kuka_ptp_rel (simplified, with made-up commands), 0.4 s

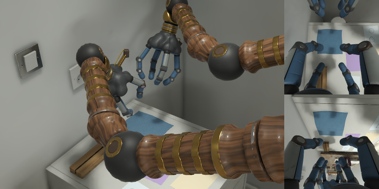R joints -19 63 70 67 -31 -114 -171, 821 -255 974, 3 51 -86, -72 60 34, 74, tips 0 -47 179, 47 0 179, 0 46 179, -46 0 179. L joints 14 60 -63 64 75 -77 84, 820 -84 973, 1 -51 -86, -70 -61 36, 74, tips 0 47 179, 46 0 179, 0 -47 179, -47 0 179. Torso joints 420. Camera 67 759 1775, 52 -64 -57, -80 -60 -5

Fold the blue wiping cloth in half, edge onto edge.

R: PTP_REL {A1 0.00, A2 -0.03, A3 0.08, A4 -0.13, A5 0.00, A6 0.16, A7 0.01}
L: PTP_REL {A1 -0.06, A2 -0.13, A3 0.09, A4 -0.11, A5 -0.13, A6 0.04, A7 -0.12}
L: GRIP(74.2)
SET_torso({t1 -35.7})
